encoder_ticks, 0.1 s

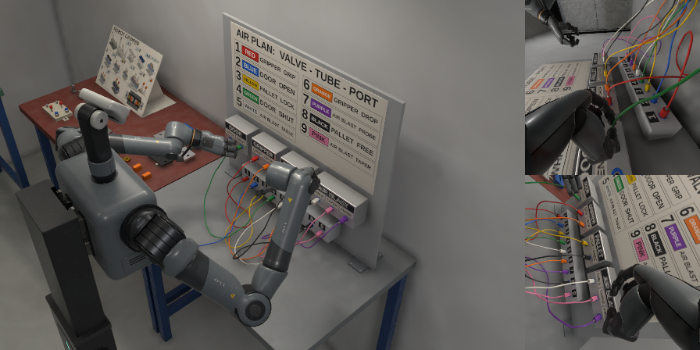R joints 26 38 7 116 -136 88 152, 572 -222 334, 37 -27 -89, 73 67 11, 9, tips 17 29 108, 26 64 109, 6 44 75, -13 40 67. L joints 6 67 -27 119 40 -14 -39, 612 238 214, 85 6 -53, -18 96 -19, 0, tips 17 -36 107, 25 -56 109, 6 -44 75, -13 -40 66. Torso joints 763. Base. Camera -334 -1164 1485, 47 61 -63, 79 -61 0
2339,2484,2126,3368,499,3050,3773,9,17,29,108,26,64,109,6,44,75,-13,40,67,2122,2810,1743,3406,2508,1890,1600,0,17,-36,107,25,-56,109,6,-44,75,-13,-40,66,763,0,0,2048

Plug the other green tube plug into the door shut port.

2339,2484,2126,3367,499,3050,3773,9,17,29,108,25,64,109,6,44,75,-13,41,67,2134,2809,1735,3398,2513,1891,1598,0,17,-36,108,25,-57,109,6,-44,75,-13,-40,66,763,0,0,2048
